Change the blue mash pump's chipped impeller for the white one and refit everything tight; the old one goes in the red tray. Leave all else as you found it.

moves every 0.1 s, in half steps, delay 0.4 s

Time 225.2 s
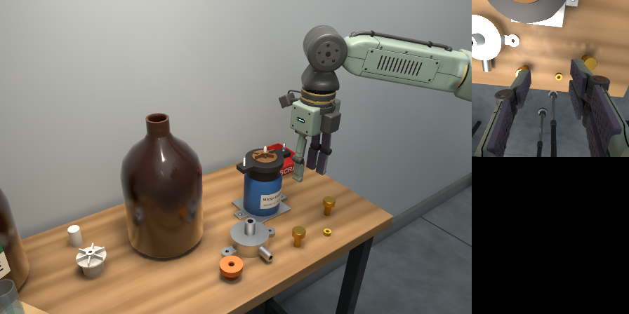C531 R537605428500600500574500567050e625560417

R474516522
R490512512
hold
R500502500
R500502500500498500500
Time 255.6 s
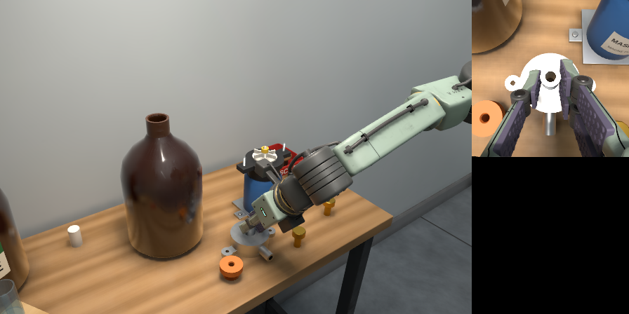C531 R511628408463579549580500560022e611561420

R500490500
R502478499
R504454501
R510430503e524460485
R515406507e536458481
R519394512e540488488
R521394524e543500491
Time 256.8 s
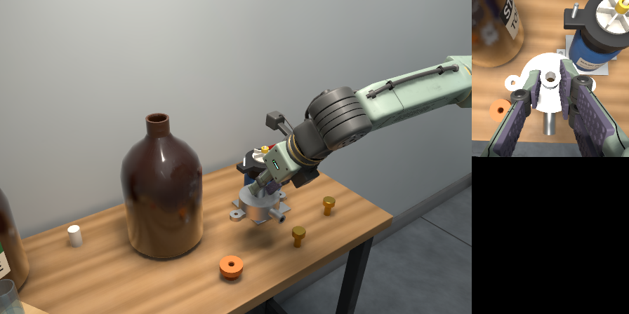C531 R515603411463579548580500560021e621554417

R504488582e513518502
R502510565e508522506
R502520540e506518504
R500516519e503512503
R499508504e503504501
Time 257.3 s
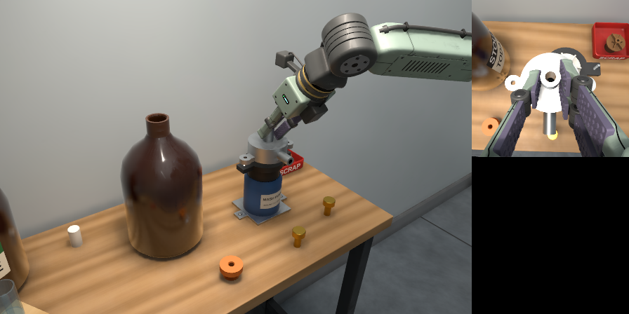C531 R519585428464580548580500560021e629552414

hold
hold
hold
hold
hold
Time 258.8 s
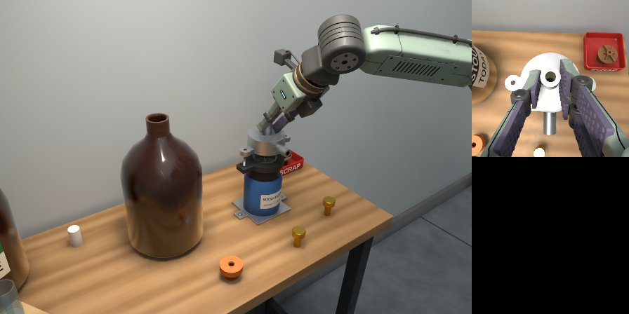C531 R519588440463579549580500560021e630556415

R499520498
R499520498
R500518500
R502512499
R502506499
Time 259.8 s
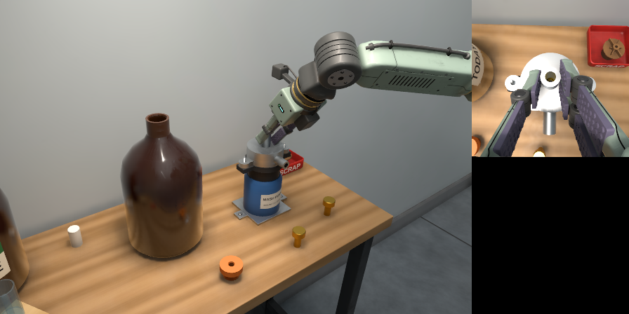C531 R519595440464580548580500560021e631560416

hold
hold
hold
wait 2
R503490497
R507474491
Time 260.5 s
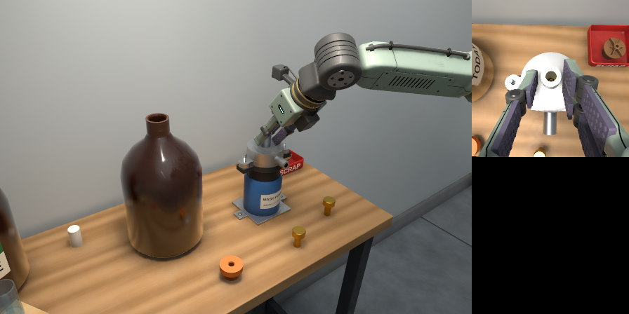C531 R519595440464580548580500560034e631560416

R514462480499498496500
R525458463496494489500e510464486
R535474449491488482500e512468485
R540504441486482478500e511486490
R539534442482480474500e508500497
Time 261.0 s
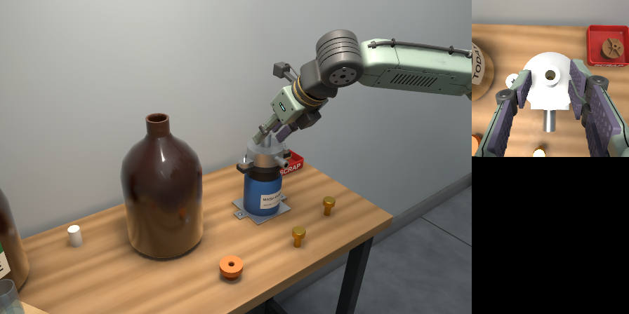C531 R520593439464580548580500560045e631559415

R535552443482478473500
R530562447482476473500
R525566451480476475500
R519572457479476476500e485522512
R514576463479476476500
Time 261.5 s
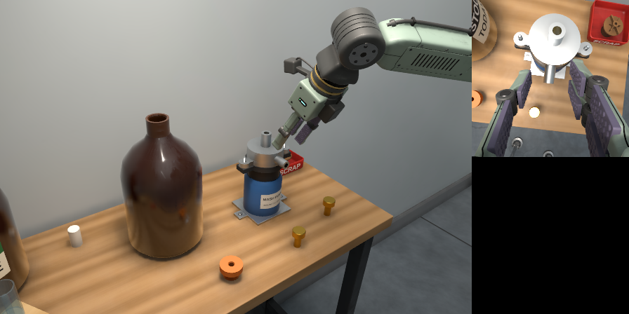C531 R529590426472589536571494570045e634554412

R508578469479476478500
R501580474478476480500
R500572481481480483500e470536517
R499554490488488490500e478522510
R499530496494494496500
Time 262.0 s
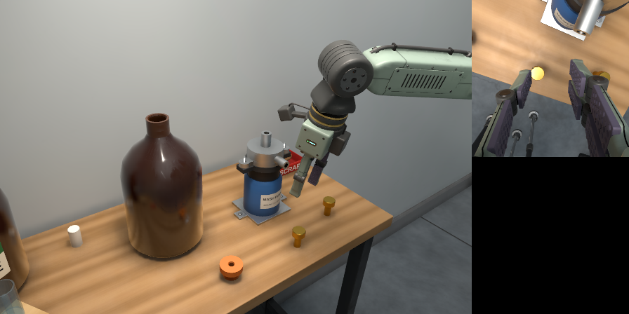C531 R535609414489598515552493585045e631560415

R499512498497498499500
hold
hold
R501514502500510500500
R501528502500520500500
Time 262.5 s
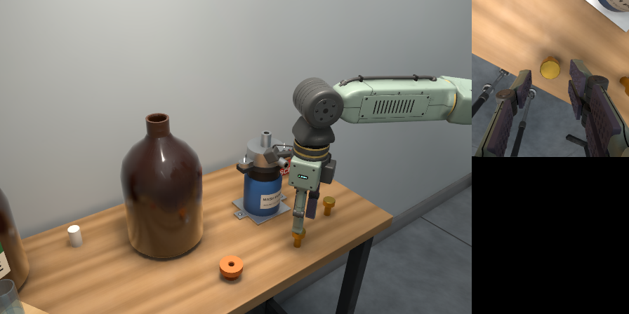C531 R535625409500600500538500592045e625568419

R500534500500516500500
R500532500
R500520500
hold
R500500500
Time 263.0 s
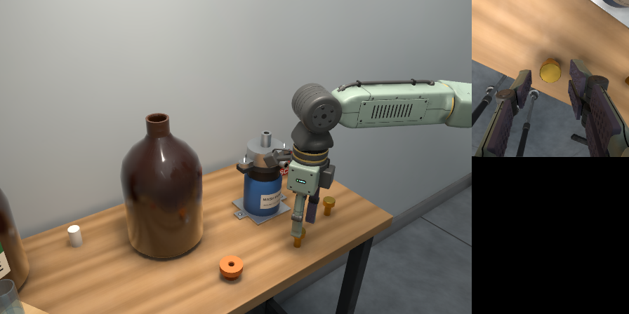C531 R535628410500600500545500589045e625570419

R500500500500500500460
R500500500500500500460
R500500500500500500460
R500500500500500500463
hold
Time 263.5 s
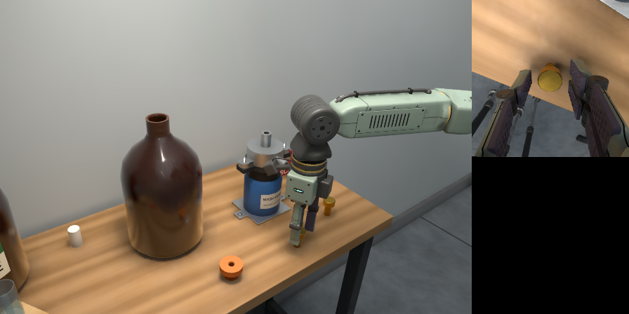C531 R535632410500600500547500588044e625572420

hold
hold
hold
hold
hold
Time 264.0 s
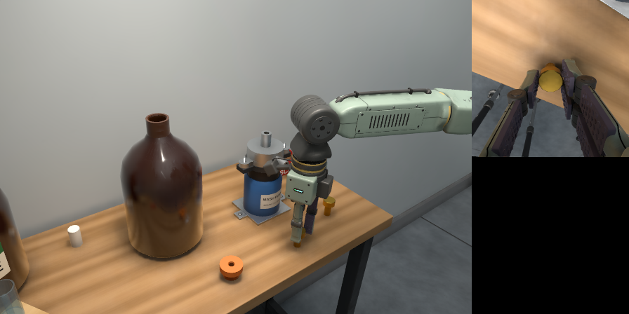C531 R535632410500600500547500588027e625572420

R499492498500502500500
R497480499e497484499
R492460501500504500500e491474499
R484440502500504500500e483468500
R472422504500504500500e470460500
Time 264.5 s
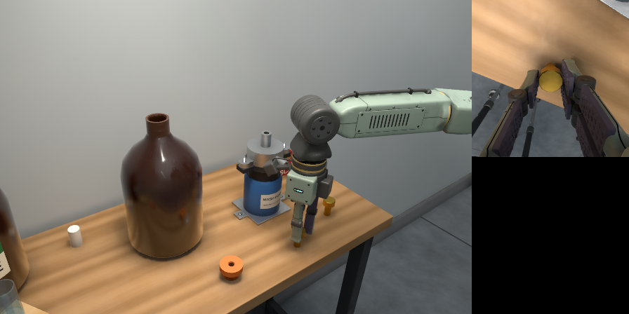C531 R535632410500600500547500588026e625572420

R461408510500506500500e460452500
R454404519500506500500e451452499
R450406526500504500500e446456498
R446412539500504500500e441458496
R444420552e439462494
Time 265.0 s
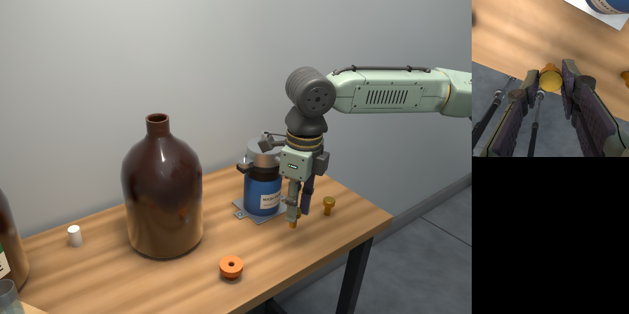C531 R530617410500600500550500586026e621565419

R444438563503504501500e437474495
R446458568503506501500e437482495
R455482563502506499500e446494496
R466500553503506501500e461502499
R480510533503504501500
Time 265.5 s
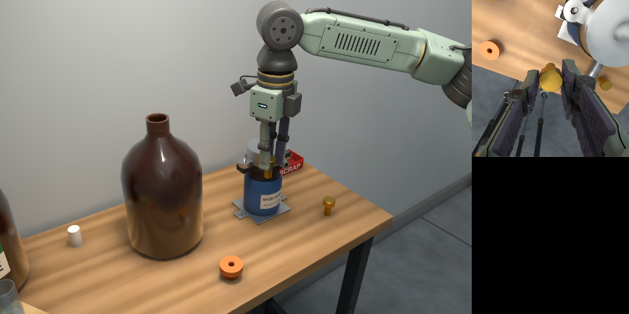C531 R516594420500600499554501584026e606553419

R491514516
R496510506500502500500
R499504503500502500500
hold
hold
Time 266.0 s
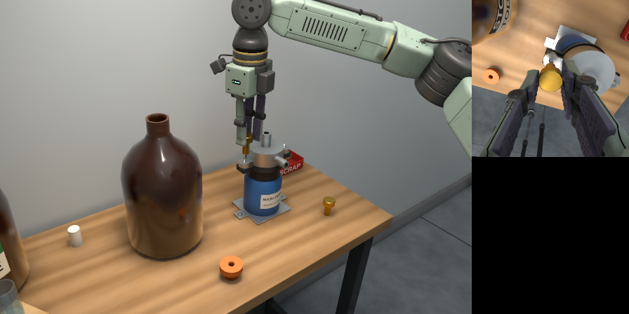C531 R507591433500600500557500582026e593552418

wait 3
R500502500
R500506500
R500510500
R500514500
R500514500
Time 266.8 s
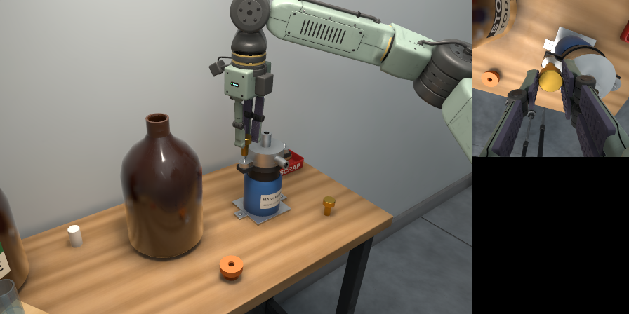C531 R507592434500600500558500581026e593553418

R500510500
R500506500501508502500
R501504502501546502500e508490497
R501504502500588500500
R501504502500610500500e504478492
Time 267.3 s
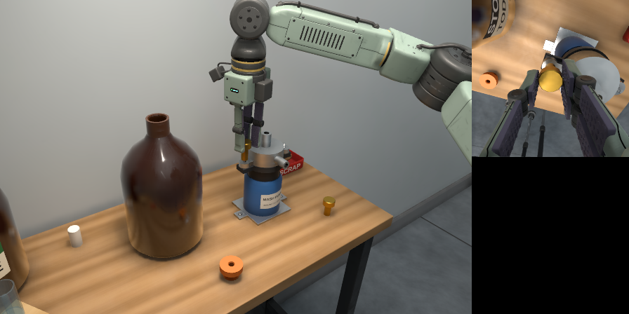C531 R507595434500600500558500581026e593554419

R501504502500614500500
R501504502500616500500e503476490
R501504502500614500500
R501504502500612500500
R501504502500614500500e500498500
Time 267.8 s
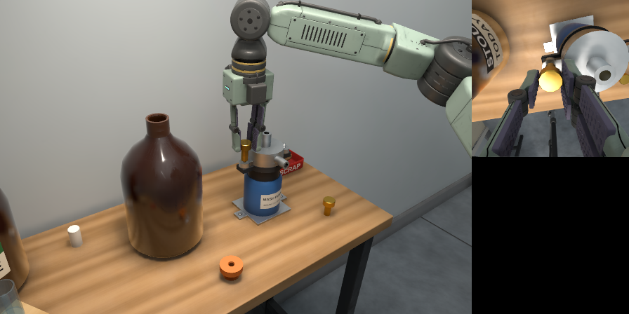C531 R507595434500600500595500531026e594552418

R503504501500612500500
R503504501500614500500
R503504501500616500500e504502501
R502504499501612502500
R502504499501614502500e503506503
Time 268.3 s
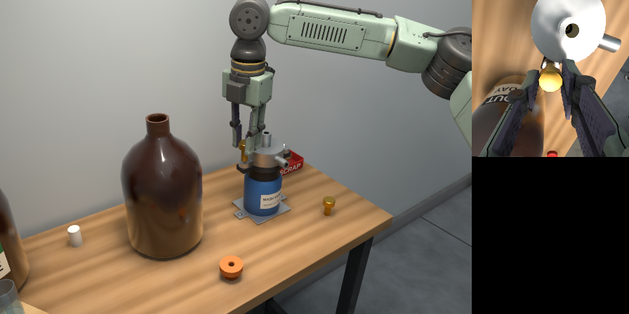C531 R506595434500600500575500434026e594548416

R502504499500616500500
R502504499500614500500
R502504499500614500500e501504502
R502504499500612500500
R502502499498612501500e501504502
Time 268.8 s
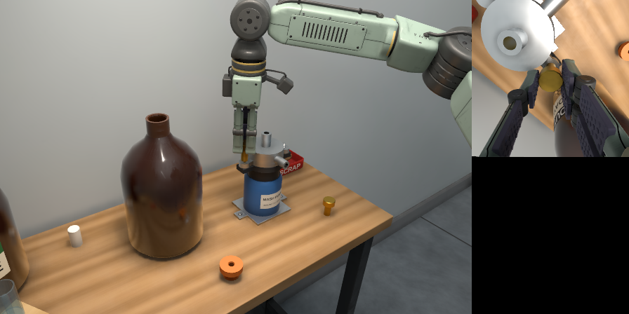C531 R506595434500600500480500402026e594547416

R502502499498614501500
R500502500498616501500
R500502500498614501500e501508504
R500502500500612500500
R500502500501612502500
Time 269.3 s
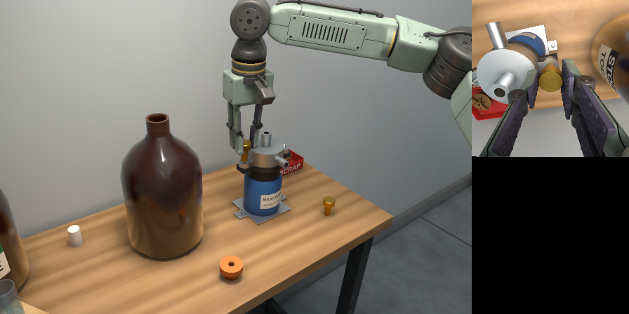C531 R507595434500600501406500467026e594547416

R500502500501612502500e503502501
R500502500501612502500
R500502500501606502500
R500502500501578502500
R500502500501542502500
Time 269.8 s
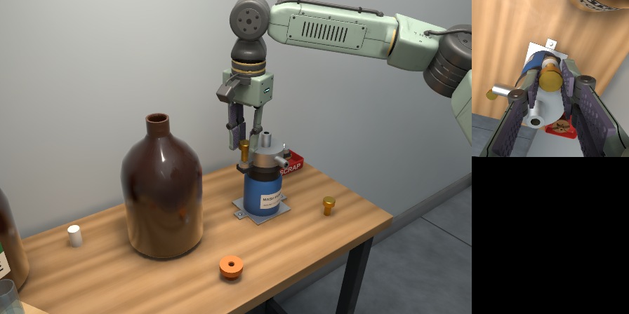C531 R507595434500600500425500566026e594546416

R500502500500516500500
R500502500500506500500
hold
hold
R500502500500498500511
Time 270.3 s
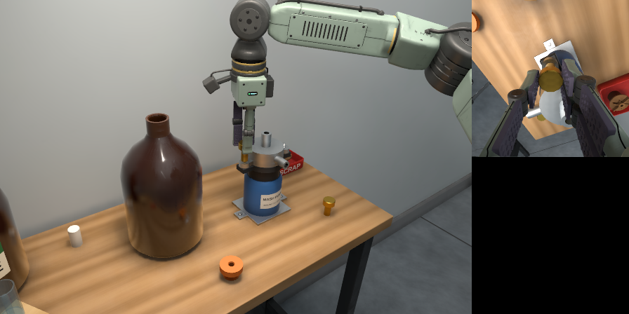C531 R507595434500600500484500599026e595546416

hold
hold
R500500500
R500500500500492500500
R500500500500454500500
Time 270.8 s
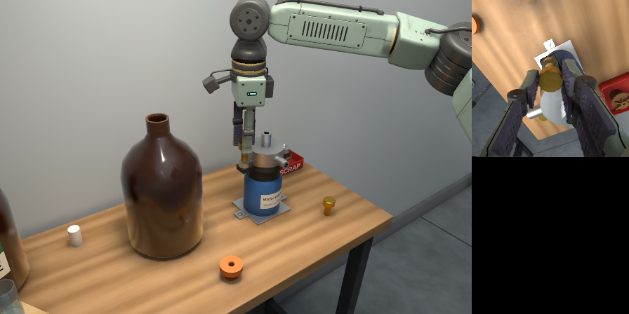C531 R507596434500600500485500599030e595545415

R500500500500412500500e498516507
R500500500500390500500
R500500500500388500500
R500502500500388500500e496520508
R500500500502388499500
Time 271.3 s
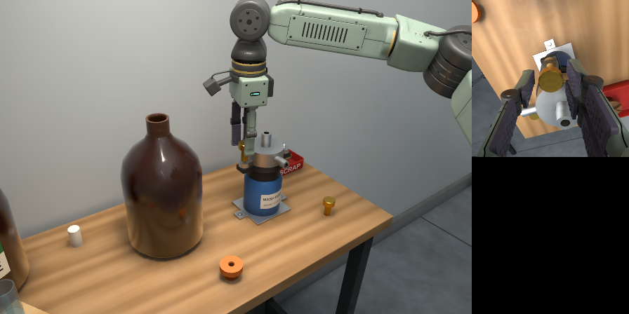C531 R507596434500600500463500593037e595547416

R500498500502388499500
R498500501500388500500e496520506
R498502501500388500500
R500500500500386500500e498518505
R500500500499386498500
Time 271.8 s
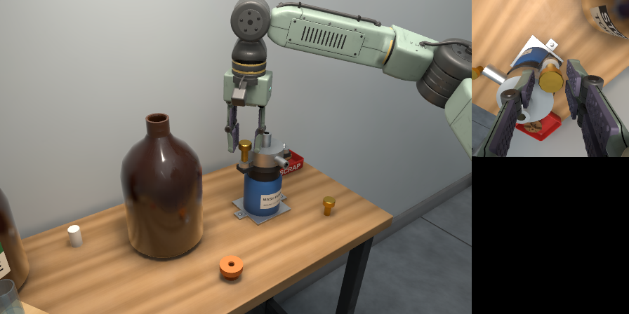C531 R507596434500600501401500515037e594552418

R500500500502390499500e494504502
R500502500502390499500e503486497
R502500499500386500500e501488497
R500500500500386500500
R500500500500390500500e497510503
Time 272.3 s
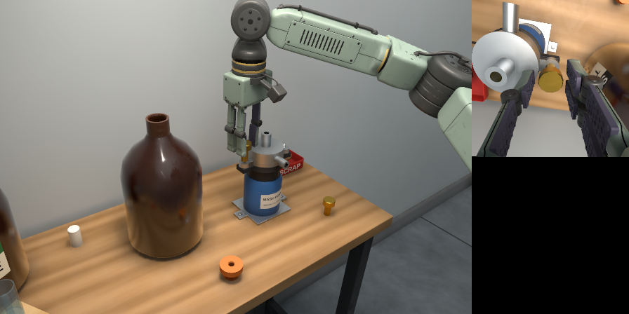C531 R507596434500600500437500422037e593558420

R500500500500388500500e501490497
R500500500500388500500e501490497
R500500500502386499500
R500500500502388499500e497510503
R500500500500388500500e501490497
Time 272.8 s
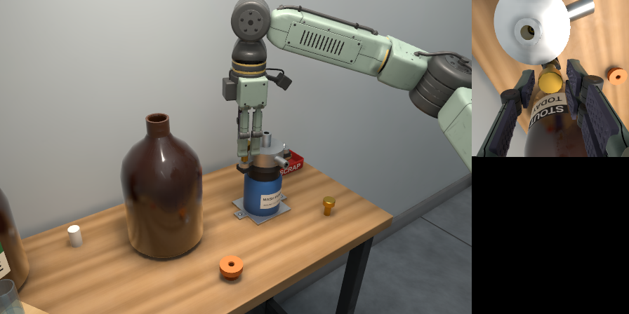C531 R507596434500600500535500406037e593558420

R500500500500388500500e501490497
R500500500500386500500
R500500500500394500500e497512503
R500500500500426500500
R500500500500464500500e501490497
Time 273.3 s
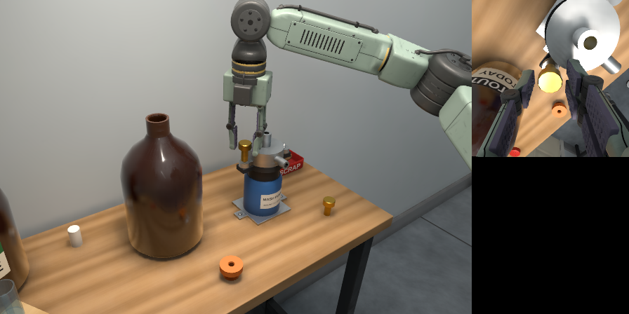C531 R507596434500600500599500483037e593557420

R500500500500486500500
hold
hold
R500500500500500500463
hold
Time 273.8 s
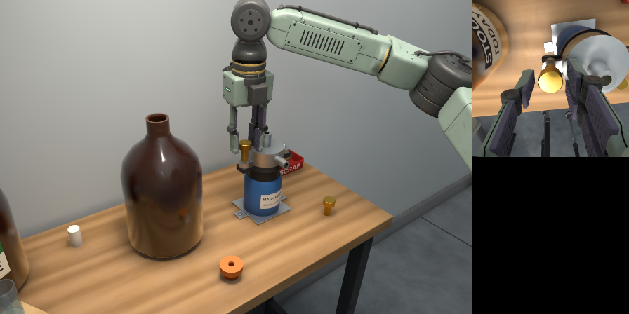C531 R507596434500600500588500548037e593558420

hold
hold
hold
hold
hold
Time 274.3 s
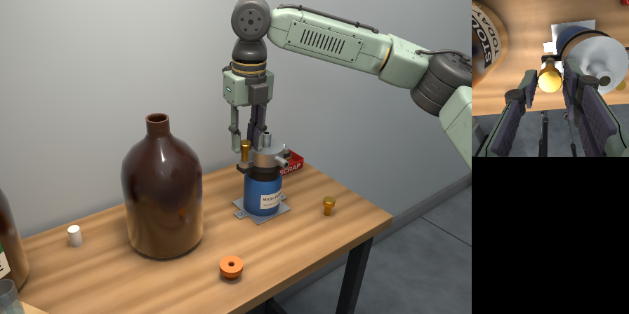C531 R507596434499600500587500549028e593557420

hold
R500500500500508500500
R500500500500546500500
R500500500500588500500e501482496
R501500502500608500500
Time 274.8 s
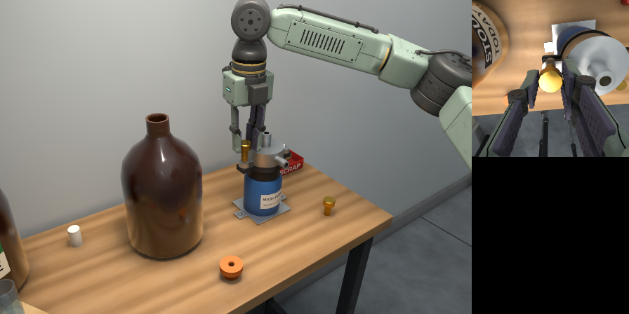C531 R507596434499600500587500549026e593557420

R501502502500614500500e504480494
R501502502500614500500
R500502500500614500500e504478492
R502502499500612500500
R502502499500610500500e506478492
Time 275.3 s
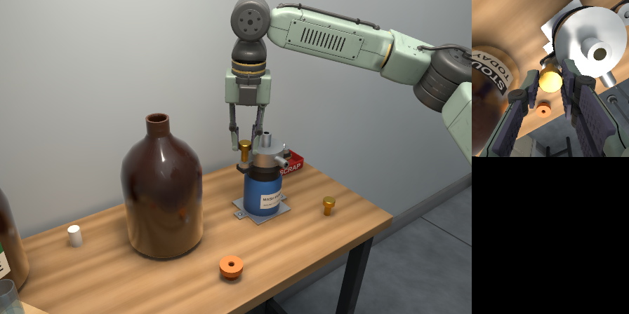C531 R506596434500600500599500488026e594555419

R502502499500614500500e505474490
R502502499500614500500
R502502499500612500500e502500499
R502502499500614500500
R502502499500612500500e503502501
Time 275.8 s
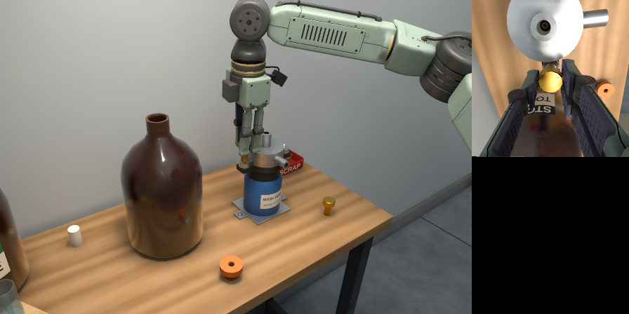C531 R506596434500600500549500413026e594549417

R502502499501612502500
R502502499501612502500
R500502500500612500500e499508503
R500502500498612501500
R500502500498612501500
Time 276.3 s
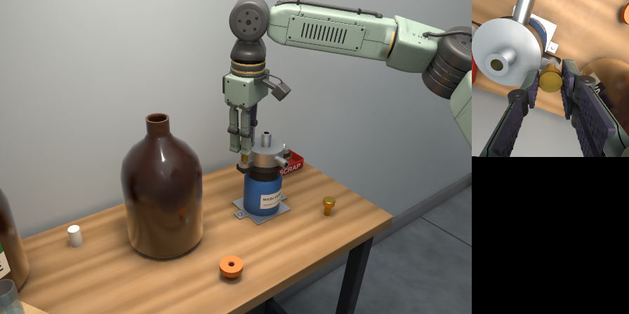C531 R507596434500600500440500420026e594547416

R500502500500614500500e499506503
R500502500501614502500
R500502500501612502500
R500502500501612502500e503502501
R500502500501614502500
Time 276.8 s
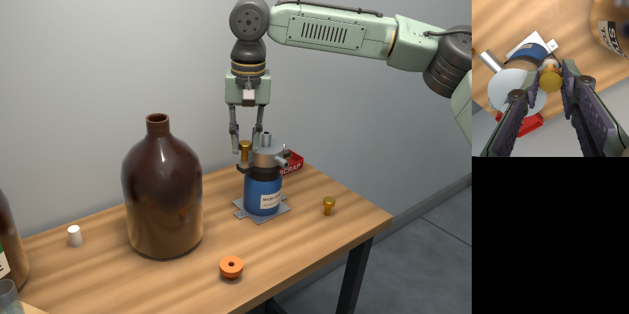C531 R507596434500600500401500512026e594547416

R500502500501604502500
R500502500501576502500
R500502500501542502500e504486494
R500502500501520502500
hold
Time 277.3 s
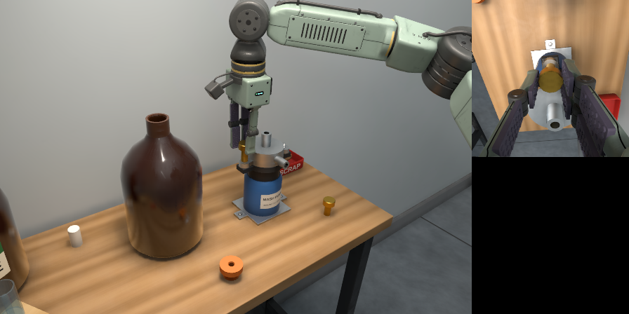C531 R507596434500600500460500592026e594547416

hold
R500502500500498500511
hold
hold
hold
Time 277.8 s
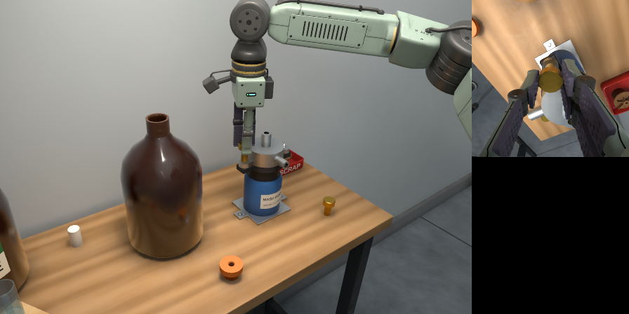C531 R507596434500600500488500599026e595545415

R500498500503492501500
R500500500502454499500
R500500500500412500500
R498500501500392500500e497524510
R501500502500386500500
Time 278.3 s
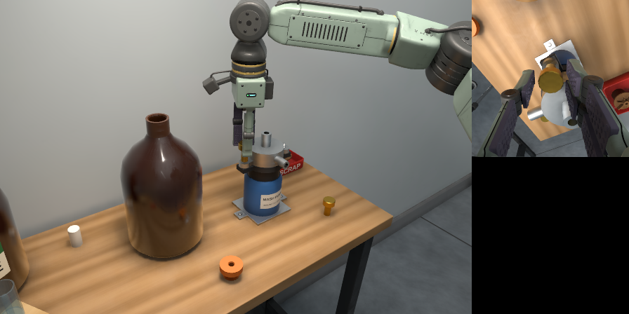C531 R507596434500600500487500599037e595545415

R500500500499388498500e496520508
R500500500500388500500
R500500500500386500500e498520507
R500500500500388500500
R500500500502388499500e496520506
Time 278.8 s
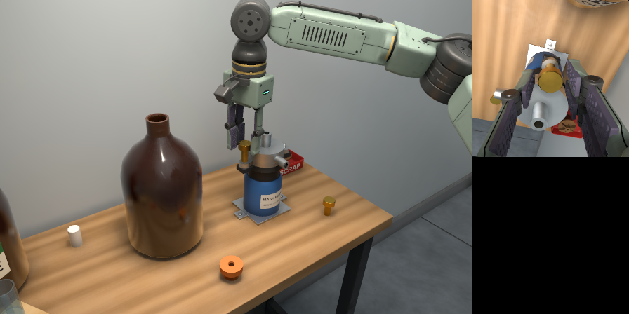C531 R507596434500600500417500556037e595550417

R499500498502386499500e495514504
R499502498502386499500
R500500500500390500500e493514505
R500500500499388498500e497498499
R500500500499386498500e501486496
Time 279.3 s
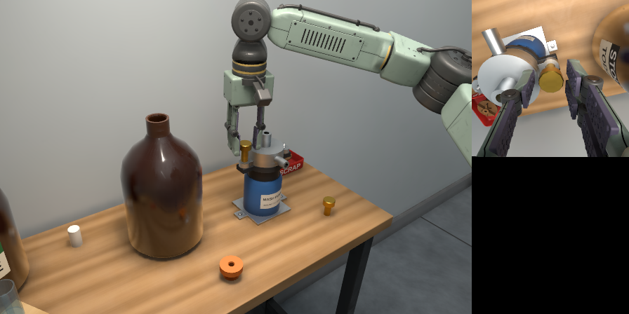C531 R507596434499600500410500457037e594556419

R500500500500386500500
R500500500500390500500e497510503
R500502500500388500500e500498500
R500500500502390499500e503488497
R500500500502388499500e502498499
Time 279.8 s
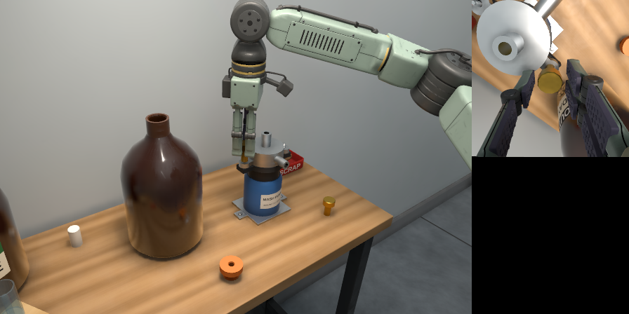C531 R507596434500600500492500400037e593557420

R500500500500390500500
R498500501500388500500e500500500
R500500500500386500500e503488497
R502498499500390500500e502496499
R500500500500394500500
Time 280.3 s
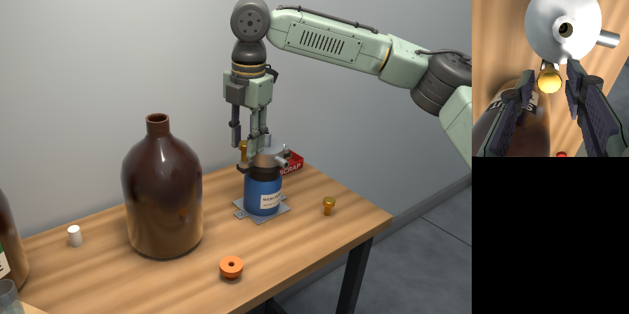C531 R507596434500600501582500443037e593557420

R498502501500424500500
R500502500500462500500
R500498500500486500500e504498499
hold
R501500502500500500500
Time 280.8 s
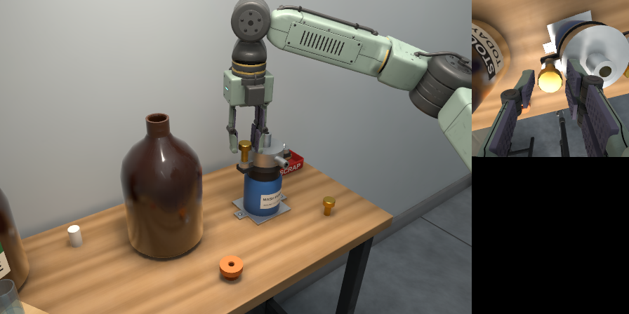C531 R507596434500600500593500537037e593558420

R500500500500500500463
R500500500
hold
hold
hold
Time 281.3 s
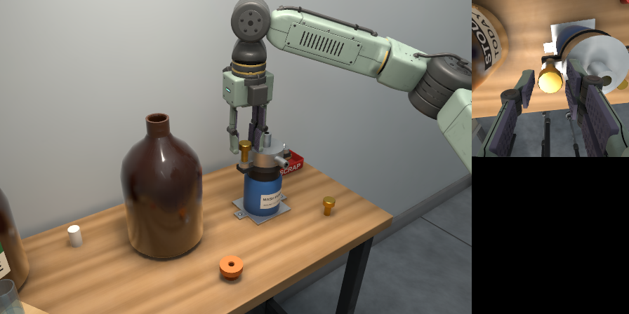C531 R507596434500600500588500547037e593559420

hold
hold
hold
R500500500500508500500
R500500500500546500500
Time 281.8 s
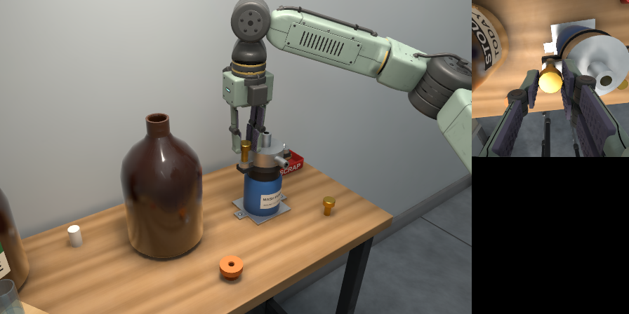C531 R507596434500600500588500547026e593559420

R500500500500588500500e505486496
R500500500500610500500
R502500499500612500500e504478494
R500500500500612500500
R500500500500614500500e502478493
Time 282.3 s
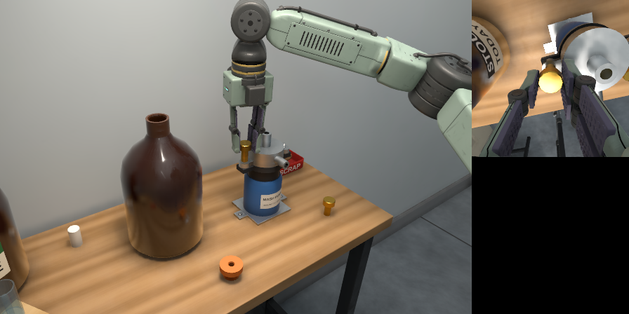C531 R506596434500600500597500526026e593559420

R500500500500610500500
R502500499500612500500e506478492
R502500499501612502500
R500500500501612502500e506476492
R500500500500612500500
